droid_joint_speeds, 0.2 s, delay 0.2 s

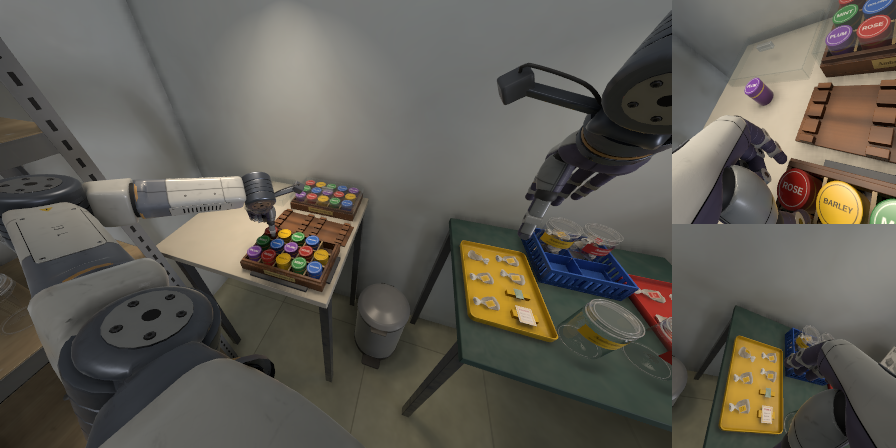R joints 117 21 -85 100 -99 93 -101, 519 0 335, 0 0 -100, 100 0 0, 96, tips 15 -12 123, 21 106 124, 4 106 125, -13 107 122, -28 104 102. L joints 69 99 -82 118 49 -77 94, 398 566 68, 0 -1 -100, -41 -91 1, 33, tips 15 -13 125, 15 -80 126, 7 -43 73, -10 -41 64, -22 -39 56. Torso joints 642. Base. Camera 115 55 543, 58 49 -65, 64 -77 0

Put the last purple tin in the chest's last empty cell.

[0.00, 0.01, 0.00, 0.01, 0.00, 0.00, 0.00, 0.00, 0.000, 0.000, 0.000, 0.000, 0.000, 0.000, 0.000, 0.000, 0.000, 0.000, 0.000, 0.000, 0.000, 0.000, 0.000, -0.02, -0.16, 0.10, -0.76, 0.13, 0.25, -0.50, 0.65, 0.000, 0.000, 0.000, 0.000, 0.000, 0.000, 0.000, 0.000, 0.000, 0.000, 0.000, 0.000, 0.000, 0.000, 0.000, 0.000, 0.000, 0.000, 0.00]
